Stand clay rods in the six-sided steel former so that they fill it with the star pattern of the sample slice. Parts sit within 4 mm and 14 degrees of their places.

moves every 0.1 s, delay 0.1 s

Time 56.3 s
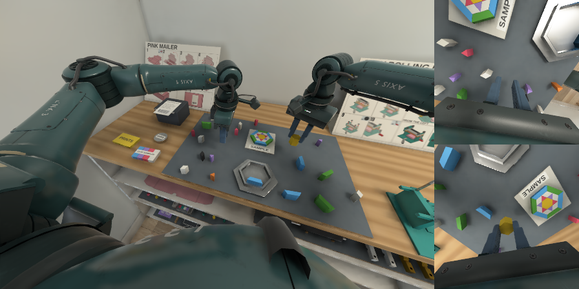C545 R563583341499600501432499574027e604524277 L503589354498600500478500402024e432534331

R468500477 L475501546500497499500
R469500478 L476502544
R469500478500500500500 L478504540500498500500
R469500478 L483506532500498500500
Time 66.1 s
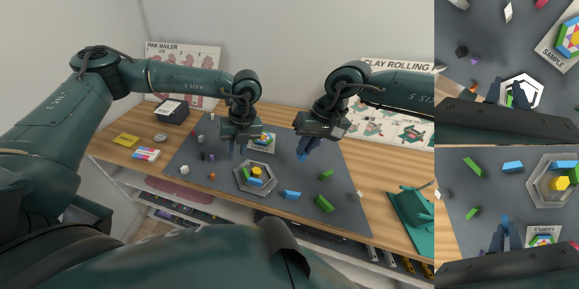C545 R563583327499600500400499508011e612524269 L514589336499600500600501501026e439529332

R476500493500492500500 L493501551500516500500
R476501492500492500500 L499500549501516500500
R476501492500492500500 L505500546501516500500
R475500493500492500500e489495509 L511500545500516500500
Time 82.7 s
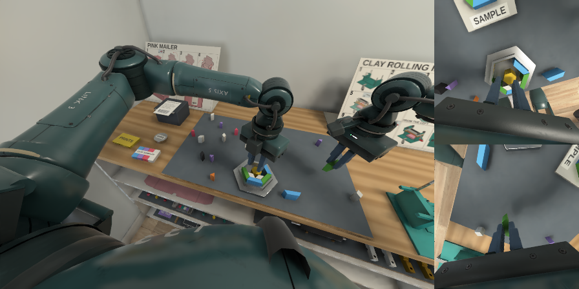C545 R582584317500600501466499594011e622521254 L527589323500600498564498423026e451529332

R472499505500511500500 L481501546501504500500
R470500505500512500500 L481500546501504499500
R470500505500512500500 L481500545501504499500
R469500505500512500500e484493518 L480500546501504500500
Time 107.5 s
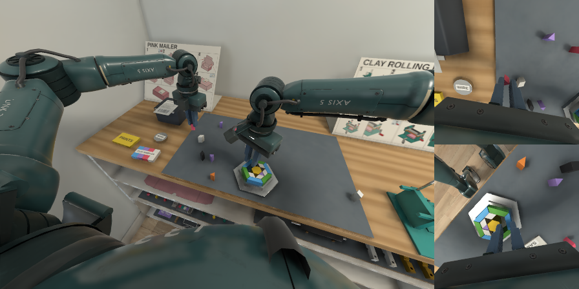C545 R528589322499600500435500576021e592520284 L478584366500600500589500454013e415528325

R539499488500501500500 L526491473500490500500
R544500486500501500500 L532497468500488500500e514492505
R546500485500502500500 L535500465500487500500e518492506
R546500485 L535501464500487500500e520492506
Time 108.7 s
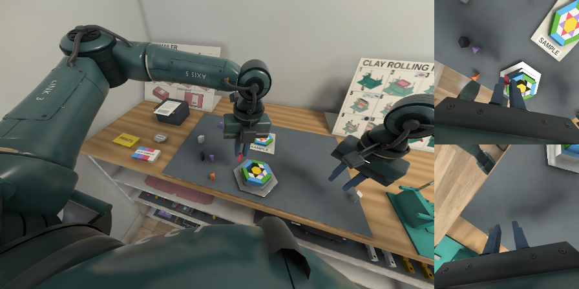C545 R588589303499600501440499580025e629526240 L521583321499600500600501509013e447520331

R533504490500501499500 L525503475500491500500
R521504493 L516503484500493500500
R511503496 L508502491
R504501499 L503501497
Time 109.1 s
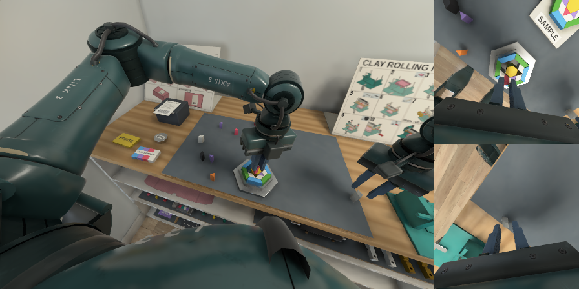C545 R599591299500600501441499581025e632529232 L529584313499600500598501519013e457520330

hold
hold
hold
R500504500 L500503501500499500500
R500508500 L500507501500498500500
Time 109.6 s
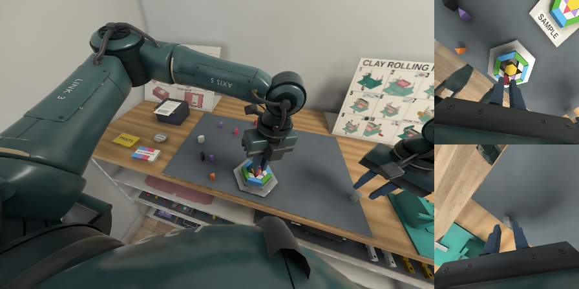C545 R599592300500600501441499581025e632529232 L529585313499600500598501520013e457520330

R500509500 L500509500
R500508500 L500509499500499500500
R500506500e499498502 L500511500
R500504500500500500486 L500513500
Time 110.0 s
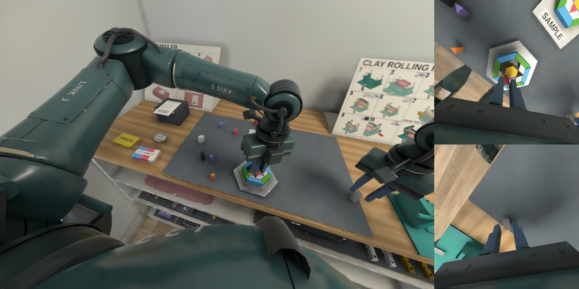C545 R599595300500600501441499581025e631529232 L529589313499600500598501522013e458522330

L500511500
L500507500
R500500500
hold
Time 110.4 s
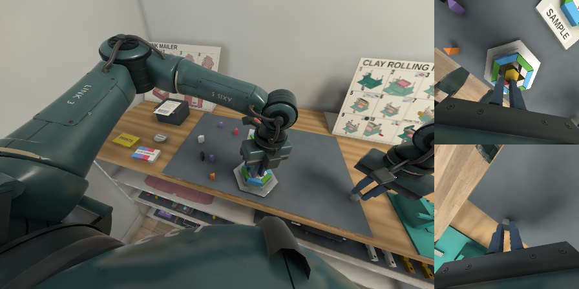C545 R599596300500600501441499581013e631529232 L529592313499600500598501522013e458524331

L500500500
hold
L500500500500500500505
hold
R500499500 L500499500
R500491500 L499496501
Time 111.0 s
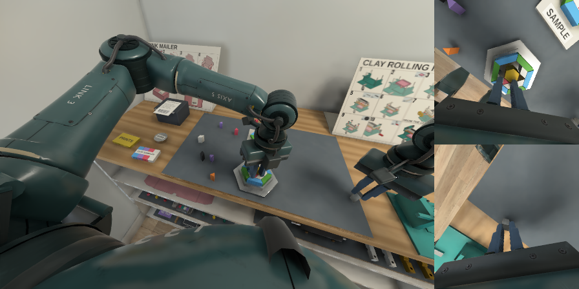C545 R599596300500600501441499581013e631529232 L529592313499600500598501522018e458524331

R499482500500501500500 L497492503500501500500
R496474501500502500500 L491492509500505500500
R492471503500503500500 L484495516500509500508
R482478507500507500500 L475498525500513500500
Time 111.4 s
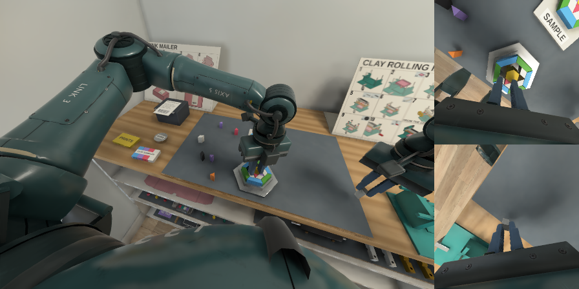C545 R598587300500600501443499582013e631526233 L526589316499600500599501516018e453523331

R471487510500512500500 L468499533500516500500
R462495513499515500500e488486531 L464500537500517500500
R458499515500516500500 L464500537500518500500
R455500516500517500500 L463500537500519500500e465503495
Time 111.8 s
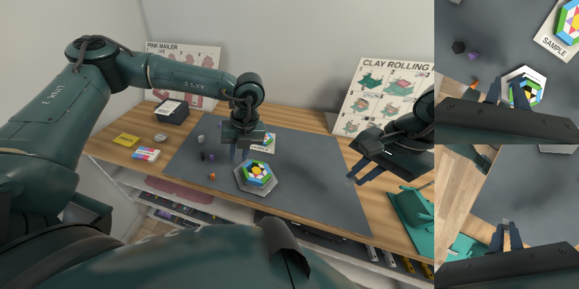C545 R584582305500600500459500591013e626520245 L512589330499600500600501492026e436525331

R455500515500518500500 L464501537500519500500
R455500515500518500500 L464501538500519500500
R455500515500518501500 L463502537500519501500
R455500515500518501500e472491533 L466503535501517500500
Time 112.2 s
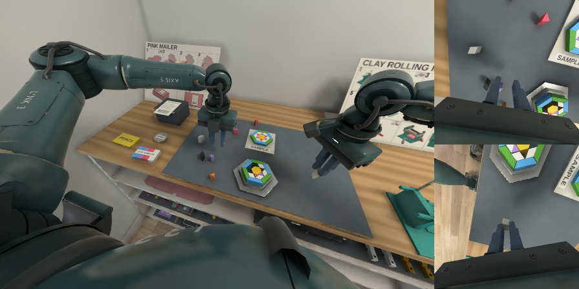C545 R564582311500600500484500599013e616517262 L496589347499600499593500464026e423528328

R456500515501518500500e469490531 L471505531501515500500
R456500515501518500500e467493530 L479505522500511500500
R455501515500517501500e465496529 L487504513500507501500
R459502514500516500500 L494502506
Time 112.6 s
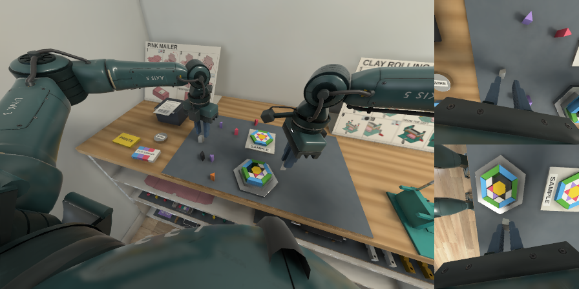C545 R544582318500600500512500599013e601513275 L485591359500600499585500447026e418530326

R464503512501514500500 L498501501501501500500
R474503509501511501500 L500500500
R485503505500506501500 L501499500500500500500
R493501503500503500500
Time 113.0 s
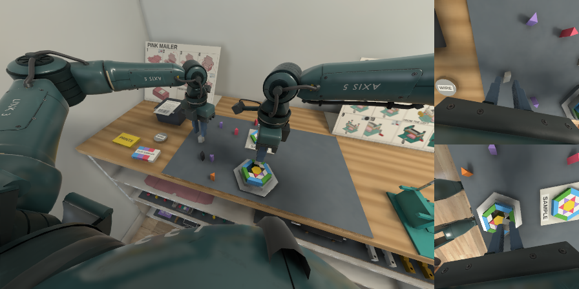C545 R530583323499600500531500595013e591514282 L484592359499600500584501445026e417530326

R498500501
hold
hold
hold
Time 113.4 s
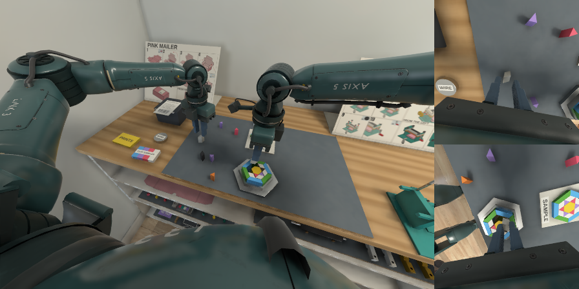C545 R529583323500600500532500595013e590513282 L484591359499600500584501445026e417530326

hold
R500504500 L500504500
R500507500 L500508500
R500508500 L500510500
R500509500 L500509500
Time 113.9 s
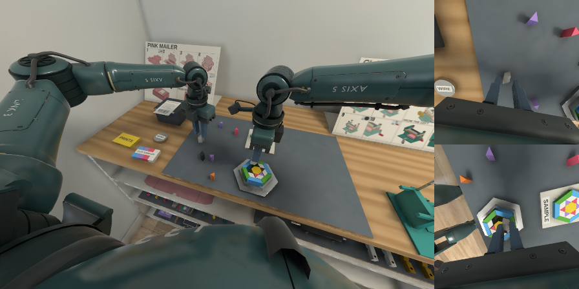C545 R529585323500600500532500595013e590515283 L484594359499600500584501445026e417531326

R500512500 L500506500
R500514500 L500503500500500500486
R500511500 L500501500
R500507500
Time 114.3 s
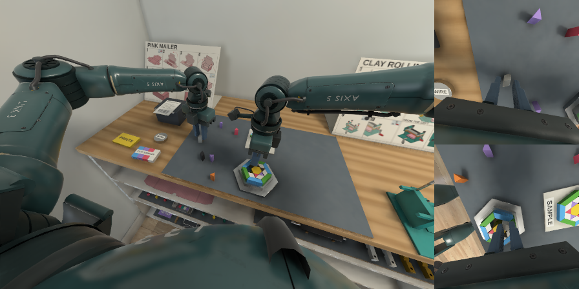C545 R529590323500600500532500595013e590517284 L484596359499600500584501445020e417532326

hold
hold
hold
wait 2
R500500501499500500505
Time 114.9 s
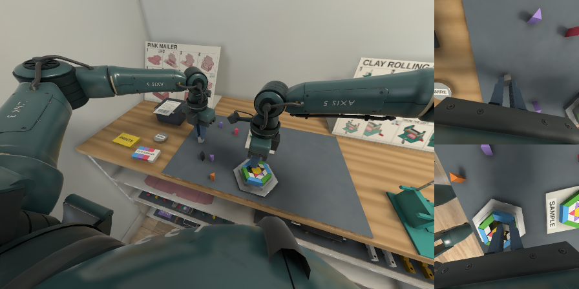C545 R529592323500600500532500595013e590518284 L484596359499600500584501445013e417532326

hold
hold
hold
R500498500 L500495500
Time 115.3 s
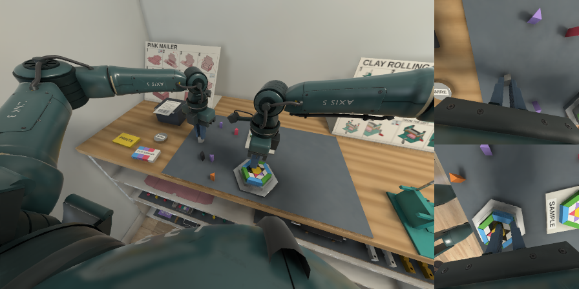C545 R529592323500600499532501595018e590518284 L484596359499600500584501445013e417532326

R500495500 L500487500
R504493504501502500500 L501478499
R509494509501506502500 L503472497500499500500
R513497516501510503507 L507474493500496500500e503486499
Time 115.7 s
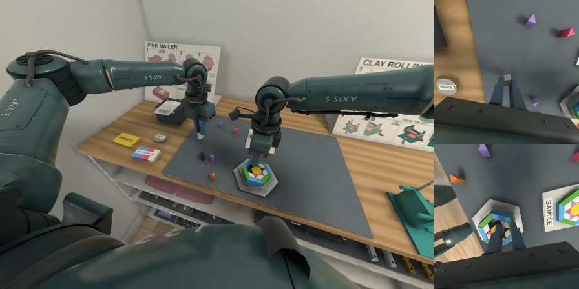C545 R531589325498600500536501593018e591517283 L484587359499600500584501446013e417528326

R517499522502514504500 L512483488500493500500
R520500526503516505500 L517492483500491500500
R520501528503517505500 L521497480500489500500
R519501530503517505500e504502498 L523499478500487500500
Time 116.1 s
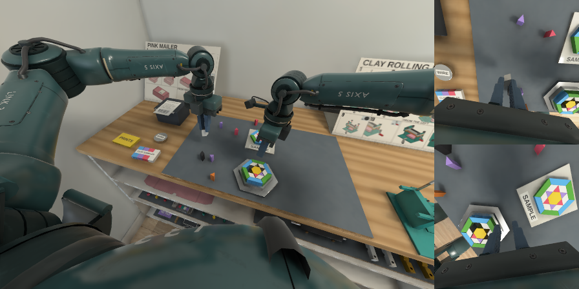C545 R539589336492600504557501582025e595520282 L491582352499600500590501457013e421525327

R517500531504517504500e502502499 L523500477500487500500
R516499531505517504500 L523500477500487500500
R515500531505517504500 L523500477500487500500
R513500532505517504500 L523500478499487500500
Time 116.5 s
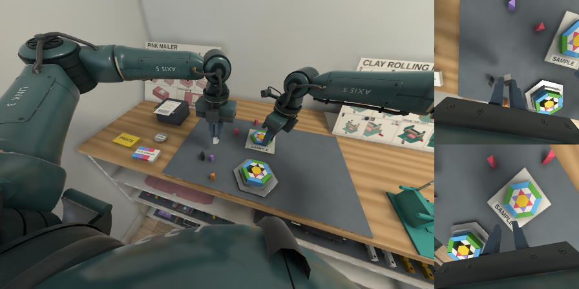C545 R546589350487598513576501565025e596522282 L502582342499600501597501476013e428523329

R511500533505518503500 L523500477499487500500
R511500533505517503500 L522500478500487500500
R509499533505517502500 L522500478500488500500e521491501
R508499533506517502500 L523500477500488500500e523492501
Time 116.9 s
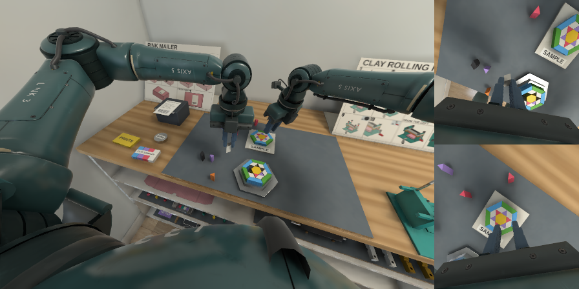C545 R551589365488596523591501542025e591525285 L512582332499600500600501496013e438520330

R507499534507517502500 L523501477500487500500e524495501
R506498534506516501500 L522502478500487499500
R504498532505515501500 L519503480500489500500
R503497525504512501500 L515502485500491500500
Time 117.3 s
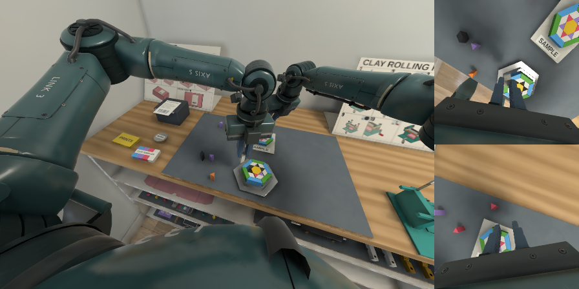C545 R554588379492594534598502519025e582528290 L521583322498600501599501514013e448518330

R502497516503508500500 L511502490500494500500
R500497509502504500500 L506502494500497500500
hold
hold
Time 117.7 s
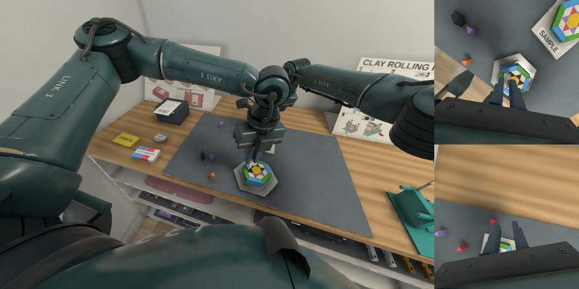C545 R554587384494593537599502511025e577530292 L524584319498600501598501521013e452518330

hold
R501500500 L500504500
L500507500
L500508500499499500500
L500508500
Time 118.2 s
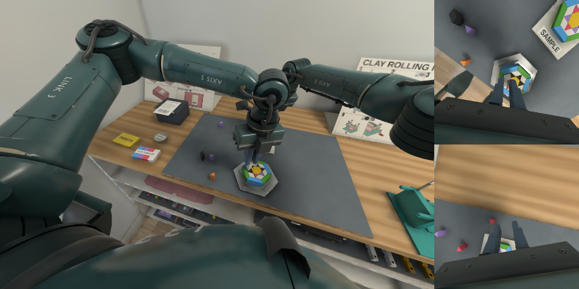C545 R554587384494593537599502511025e578530292 L524586319498600500598502521013e452519330

L500511501500500501500
L500514500501500502500
L501512500501500502500
L501507500501500502500
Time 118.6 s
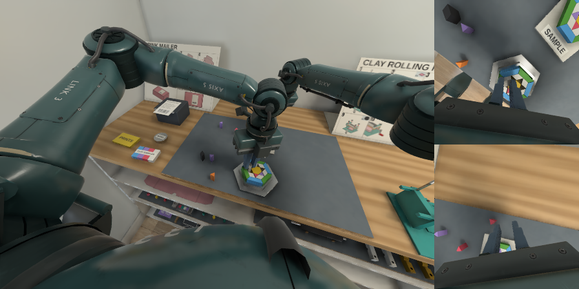C545 R554587384494593537599502511025e578530292 L524591319496600501598503521013e454522331

hold
hold
hold
L500500500500500500505
hold
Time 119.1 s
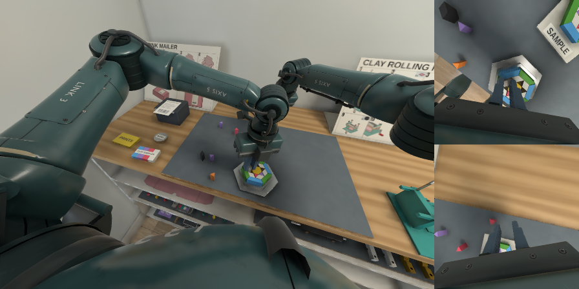C545 R554587384494593537599502511025e578530292 L525592319495600501598505521013e455522331

hold
hold
L499498500
L498494501
